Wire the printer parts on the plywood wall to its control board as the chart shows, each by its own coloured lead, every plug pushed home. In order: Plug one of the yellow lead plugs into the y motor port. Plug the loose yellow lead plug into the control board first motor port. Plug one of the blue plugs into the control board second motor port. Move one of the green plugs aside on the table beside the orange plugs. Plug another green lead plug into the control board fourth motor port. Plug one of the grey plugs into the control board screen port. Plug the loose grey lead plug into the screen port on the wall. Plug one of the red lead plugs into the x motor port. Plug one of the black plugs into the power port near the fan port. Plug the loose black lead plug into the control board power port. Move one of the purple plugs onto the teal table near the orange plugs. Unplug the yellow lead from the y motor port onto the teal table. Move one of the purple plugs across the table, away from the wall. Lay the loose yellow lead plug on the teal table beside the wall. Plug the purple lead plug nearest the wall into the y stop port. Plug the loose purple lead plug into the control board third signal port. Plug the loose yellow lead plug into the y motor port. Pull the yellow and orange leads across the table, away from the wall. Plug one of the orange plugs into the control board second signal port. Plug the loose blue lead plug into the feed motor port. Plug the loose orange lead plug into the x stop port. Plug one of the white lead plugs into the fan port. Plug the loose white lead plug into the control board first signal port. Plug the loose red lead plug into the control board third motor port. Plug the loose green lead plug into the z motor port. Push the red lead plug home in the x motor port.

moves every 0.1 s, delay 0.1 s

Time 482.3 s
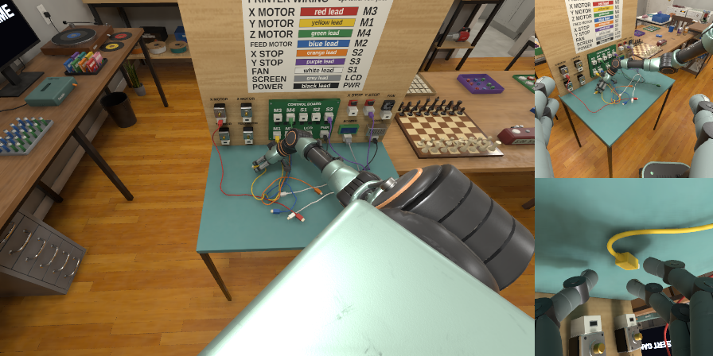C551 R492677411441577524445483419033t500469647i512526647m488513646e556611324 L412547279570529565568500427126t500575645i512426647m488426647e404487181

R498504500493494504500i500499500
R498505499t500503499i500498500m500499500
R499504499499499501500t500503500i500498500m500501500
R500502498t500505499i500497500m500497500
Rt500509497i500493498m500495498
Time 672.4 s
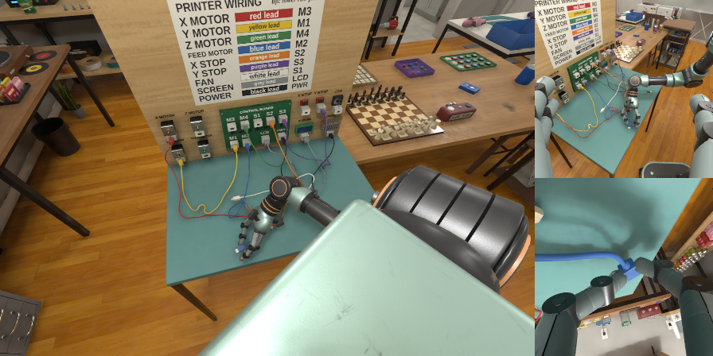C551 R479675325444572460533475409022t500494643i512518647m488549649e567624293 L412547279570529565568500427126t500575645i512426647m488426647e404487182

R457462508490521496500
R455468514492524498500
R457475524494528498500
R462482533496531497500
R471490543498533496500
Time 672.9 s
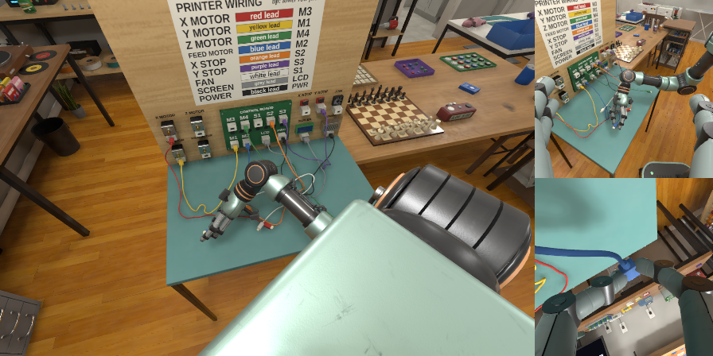C551 R457658333435570472495459409022t500495643i512518648m488549648e551628293 L412547279570529565568500427126t500575645i512426647m488426647e404487182

R480497550499534495500
R488502555499536494500
R494506556500537494500
R498511556500537494500
R500514554500537495500
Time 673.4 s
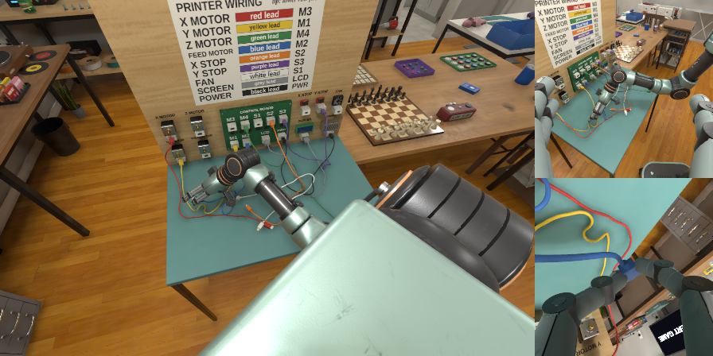C551 R446657360437576511439460432022t500495643i512518648m488549648e537628296 L412547279570529565568500427126t500575645i512426647m488426647e404487181

R501516555500538497500
R500518554501537498500
R499519554503535500500
R496517551506531502500
R496512542507524503500
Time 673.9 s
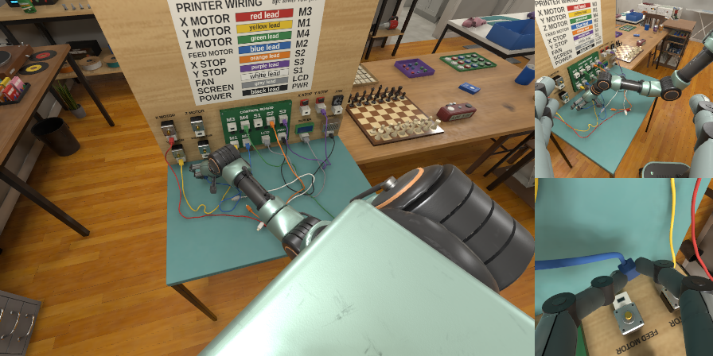C551 R446667392462578549408462489022t500495643i512518648m488549648e519622305 L412547279570529565568500427126t500575645i512426647m488426647e404487181

R496507531507516503500
R498503517505508501500
hold
hold
R503500499500500500500
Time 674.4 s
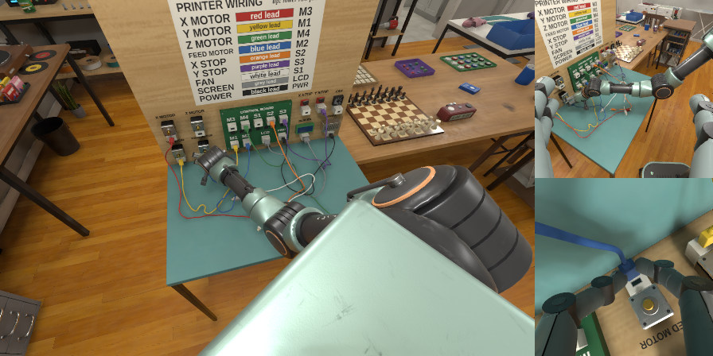C551 R444669404471573562408460504022t500495643i512518648m488549648e514618308 L412547279570529565568500427126t500575645i512426647m488426647e405487181

hold
hold
R501500503499499501500
R502499507498498503500
R502498509498497504500
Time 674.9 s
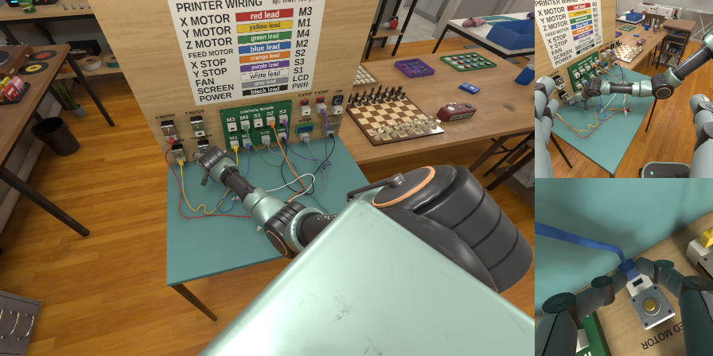C551 R444670404470573562409459504022t500495643i512518648m488549648e514618309 L412547279570529565568500427126t500575645i512426647m488426647e404487181

R501499508498497503500
R500499508499498502500
R500498508499499502500
R499498506
R499499505
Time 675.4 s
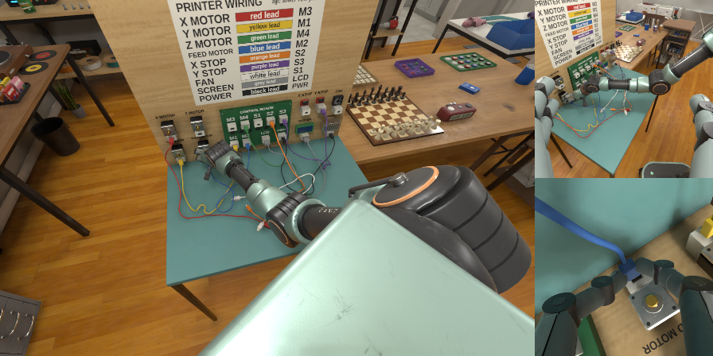C551 R444670409464573558411455501022t500495642i512518648m488549648e515616314 L412547279570529565568500427126t500575645i512426647m488426647e404487181

R500499504
R500499505
R500500506
R500500508
R499499510
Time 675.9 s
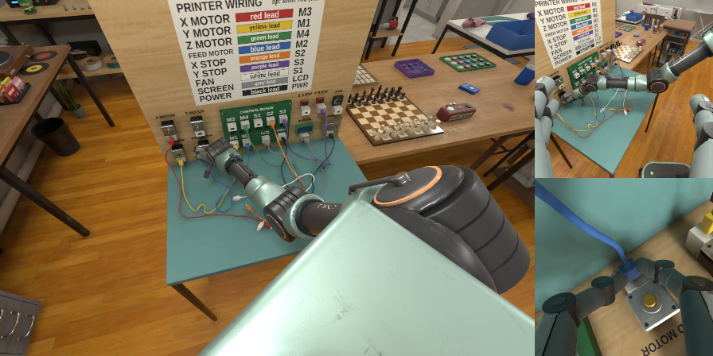C551 R443670411464573558411455501021t500496642i512519648m488549648e513614317 L412547279570529565568500427126t500575645i512426647m488426647e404488182

R499499511
R499500512
R499501511
R500500509
R500500508
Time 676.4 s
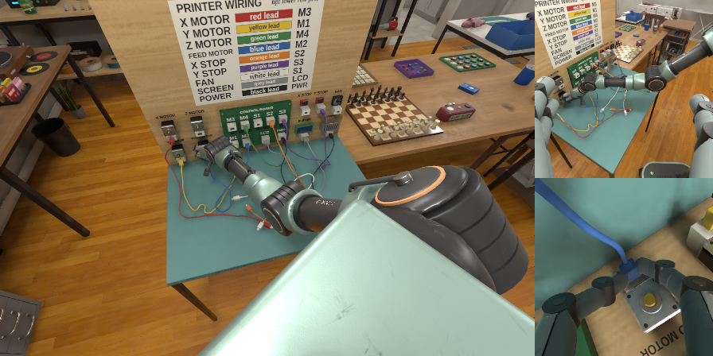C551 R442670414464573557411455501021t500496641i512519648m488549648e512612319 L412547279570529565568500427126t500575645i512426647m488426647e404488183

R501499505
R502499502
hold
R501499502
hold
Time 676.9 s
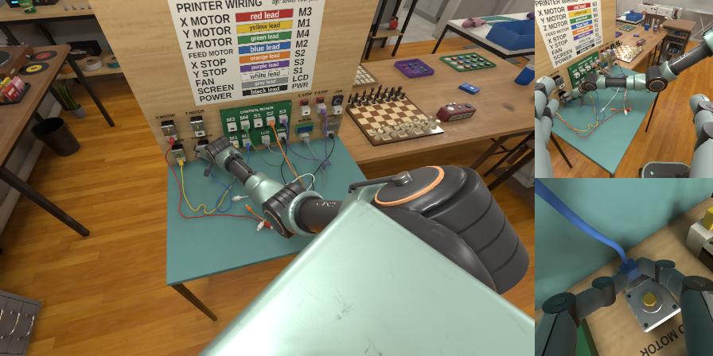C551 R443670413464573557411455501021t500496641i512519648m488549648e513613318 L412547279570529565568500427126t500575645i512426647m488426647e404487182

hold
Rt500502497i500492497m500508498
Rt500487500i500504500
Rt500487498i500505500
Rt500486499
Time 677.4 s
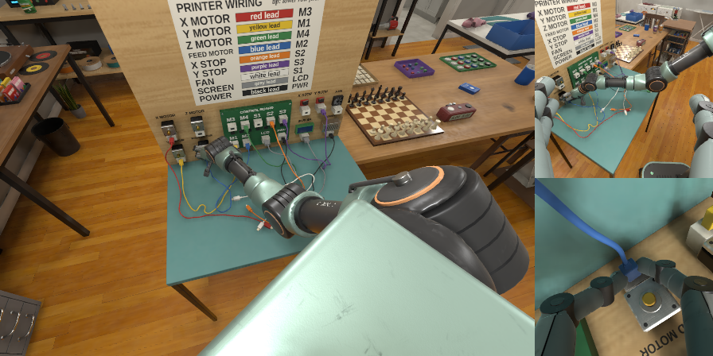C551 R442669413464573558411455501026t500494641i512520648m488554647e513612318 L412547279570529565568500427126t500575645i512426647m488426647e404487182

Rt500496501
Rt500502503i500499500
Rt500504504i500498499
Rt500502503
hold
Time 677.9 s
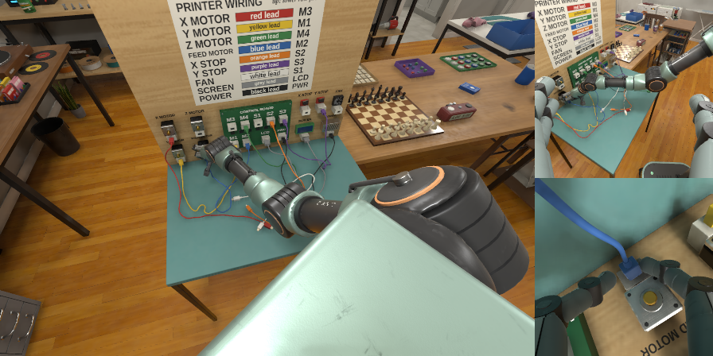C551 R443670413464573558411455501039t500485643i512524648m488557647e513612317 L412547279570529565568500427126t500575645i512426647m488426647e404487181

Rt500500501i500498499
Ri500498498
Ri500498498
R502498498t500495501i500499500m500496500
R504494491i500501500m500488500
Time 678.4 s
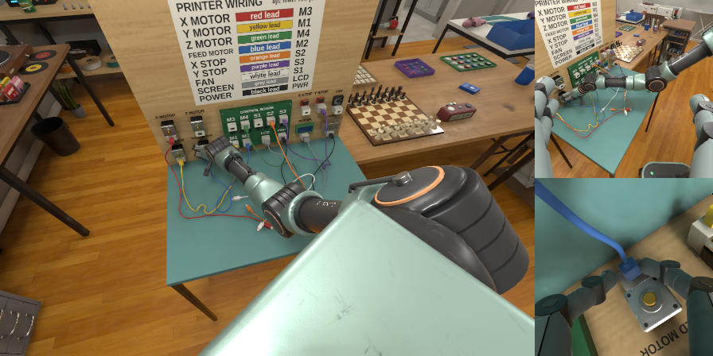C551 R443669413464573558411455501038t500485645i512523646m488557646e513612317 L412547279570529565568500427126t500575645i512426647m488426647e405487181

R506488483m500488500
R511480474501499499500i500501500m500488500
R517473468502498497500t500504499i500497500m500498501
R525470462502498496500t500515494i500488497m500492500
R531469459502497496500t500499500i500498500m500497500
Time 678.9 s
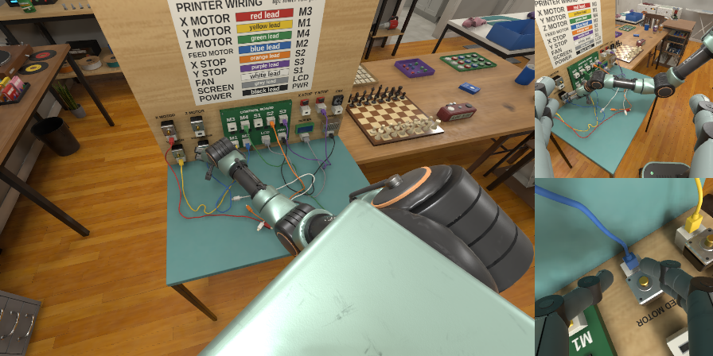C551 R448661401465573559410457499034t500482645i512522646m488545647e520620308 L412547279570529565568500427126t500575645i512426647m488426647e404487181

R537473456502497495500i500498501m500489500
R540479454503497495500m500488500
R543488452503496494500m500488500
R544498451503496494500m500488500
R543509451503496494500m500487500
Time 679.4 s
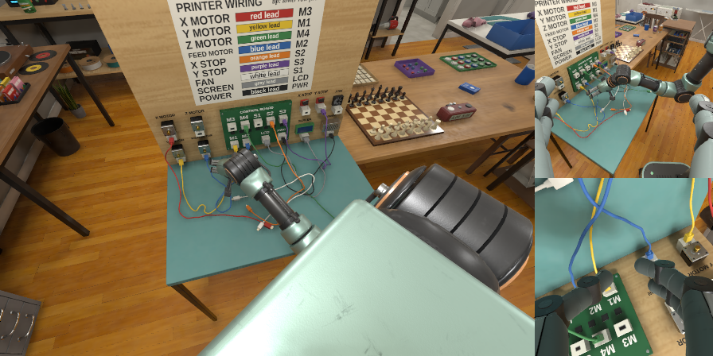C551 R468650377468573560406466491027t500480645i512518647m488531647e538629290 L412547279570529565568500427126t500575645i512426647m488426647e404487181

R542519452503496494500t500507498i500495498m500495499
R540528455503496494500t500517493i500487495m500490496
R536534460503496494500t500500501i500501500m500499500
R524534474503497495500t500494502m500497501
R512531489503497496500
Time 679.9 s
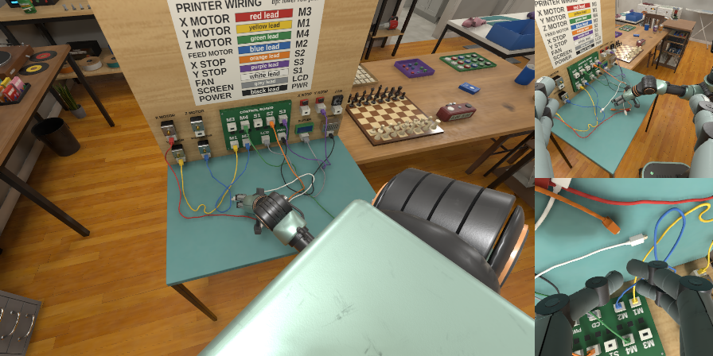C551 R488663355471573562404477483011t500488643i512513645m488520645e559628265 L412547279570529565568500427126t500575645i512426647m488426647e404487182

R503519498
R501508500
hold
hold
R501499499
